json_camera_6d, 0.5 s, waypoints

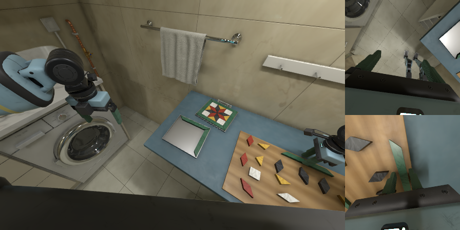R 621 203 533, 0 66 75, 55 -63 55, 34. L -264 19 443, 0 66 75, 100 5 -4, 110. Base. Camera 1355, 0 -66 -75
{"right": {"position": [0.621, 0.203, 0.533], "rotation": [-0.836, -0.408, 0.366, 0.548, -0.627, 0.553], "gripper": 0.034}, "left": {"position": [-0.264, 0.019, 0.443], "rotation": [0.065, -0.748, 0.661, 0.998, 0.049, -0.043], "gripper": 0.110}, "base": [0.000, 0.000, 0.000]}

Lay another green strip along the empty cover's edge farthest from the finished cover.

{"right": {"position": [0.621, 0.212, 0.543], "rotation": [-0.837, -0.408, 0.366, 0.547, -0.628, 0.553], "gripper": 0.034}, "left": {"position": [-0.264, 0.018, 0.443], "rotation": [0.065, -0.748, 0.661, 0.998, 0.049, -0.043], "gripper": 0.110}, "base": [0.000, 0.000, 0.000]}
